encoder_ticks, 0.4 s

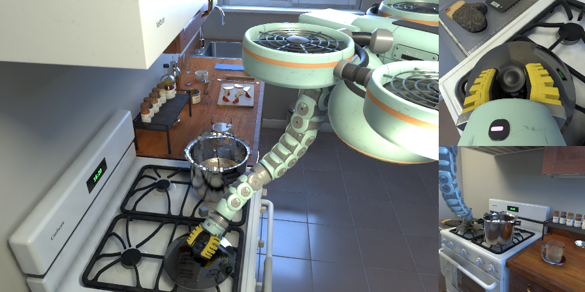R joints -90 5 4 14 -137 6 -39, 257 463 83, -12 81 -57, 99 14 -1, 40. Torso joints 887. Camera -377 854 971, 67 -50 -55, -60 -80 0
1023,2104,2095,2206,484,2122,1599,40,887

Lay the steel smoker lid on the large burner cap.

1023,2104,2095,2206,482,2122,1600,63,887
